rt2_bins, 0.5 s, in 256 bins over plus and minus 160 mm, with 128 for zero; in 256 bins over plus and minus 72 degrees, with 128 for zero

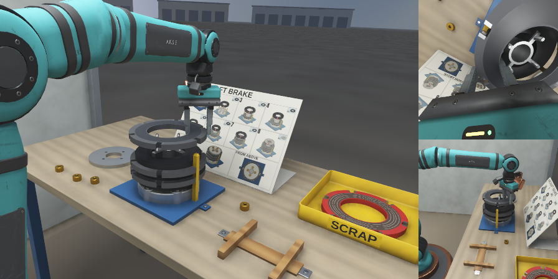R 675 -139 193, 0 -1 -100, -35 94 -1, 48. Camera -147 -336 482, 92 18 -35, 21 -98 4

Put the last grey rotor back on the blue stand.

0 128 128 107 128 128 128 168
